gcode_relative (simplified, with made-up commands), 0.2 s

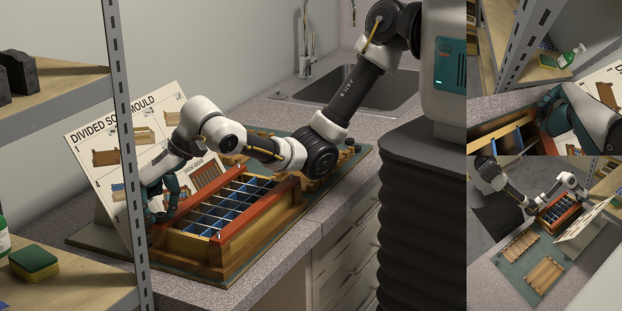R 522 -394 112, 0 1 -100, 82 -57 0, 20, tips 14 27 124, 24 62 126, 6 62 125, -10 41 61, -22 40 55. Base. Camera 1319 734 815, -61 -69 -39, -73 68 -6

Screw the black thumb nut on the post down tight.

G91 G1 X0.4 Y-0.8 Z-0.1 A0.2 B0.3 C-14.1 S5.0
M100 (thumb) 0.2 -1.9 0.8
M100 (index) 0.0 1.7 0.3
M100 (middle) 0.1 1.2 0.6
